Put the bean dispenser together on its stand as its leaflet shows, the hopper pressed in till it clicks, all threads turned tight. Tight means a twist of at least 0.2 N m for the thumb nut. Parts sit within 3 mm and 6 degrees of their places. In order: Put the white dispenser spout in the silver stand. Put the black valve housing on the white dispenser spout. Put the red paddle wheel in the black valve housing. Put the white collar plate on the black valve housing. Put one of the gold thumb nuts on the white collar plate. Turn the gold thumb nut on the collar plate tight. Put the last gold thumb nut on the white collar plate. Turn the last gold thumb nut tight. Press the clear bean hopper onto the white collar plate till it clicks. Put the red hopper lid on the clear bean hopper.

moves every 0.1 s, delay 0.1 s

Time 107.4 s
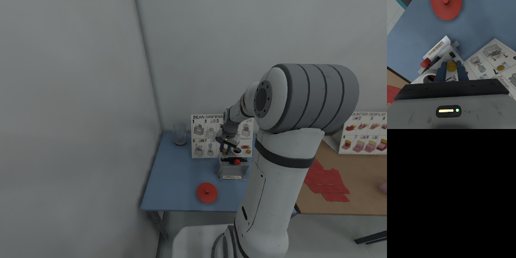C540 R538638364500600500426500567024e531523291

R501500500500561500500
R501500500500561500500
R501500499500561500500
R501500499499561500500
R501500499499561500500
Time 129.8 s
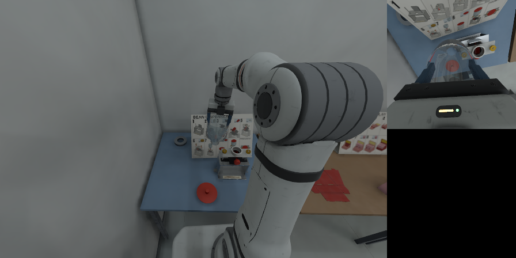C540 R529598374499600500598501482084e527521284

R561495478500491499500
R548500481500494499500
R533504487500496499500
R518507495
R508508498
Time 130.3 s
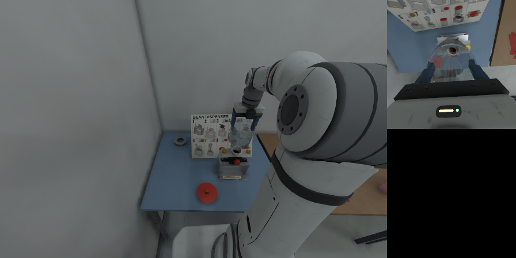C540 R553598363499600500600501496084e531519276

R502506500
R500503501
R500501500
hold
hold
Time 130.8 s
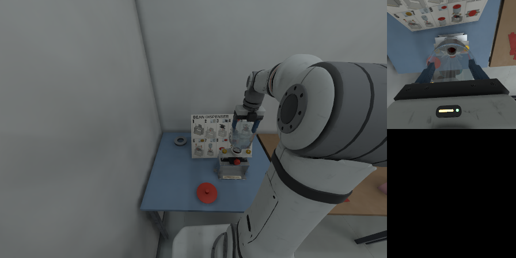C540 R554600363500600500600500495084e532520276

R500500500
hold
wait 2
R500503501
R500507501
R500509501
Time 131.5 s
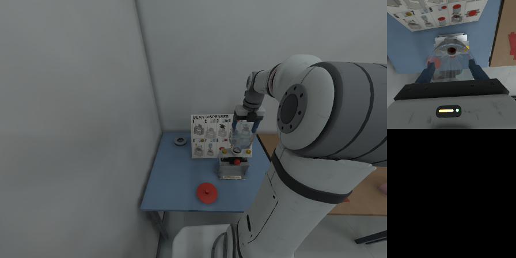C540 R554601364500600500600500495084e532520277

R500509500
R500509500
R500510500
R500509500
R500507500
